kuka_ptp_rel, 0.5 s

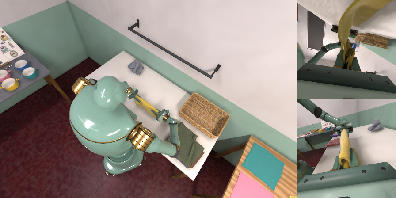R joints 28 37 -57 75 -57 67 -133, 391 -84 126, 0 99 -15, 100 0 1, 18. L joints 28 36 -57 76 -58 65 -130, 388 73 124, 0 -99 -15, 100 0 0, 18. Torso joints 429. Base. Camera -129 -369 1288, 43 29 -86, 64 -77 6

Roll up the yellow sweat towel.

R: PTP_REL {A1 1.63, A2 -1.19, A3 0.93, A4 -2.25, A5 0.84, A6 2.92, A7 -1.18}
R: GRIP(12.7)
L: PTP_REL {A1 2.02, A2 -1.12, A3 0.59, A4 -2.37, A5 0.67, A6 3.10, A7 -0.74}
L: GRIP(12.7)
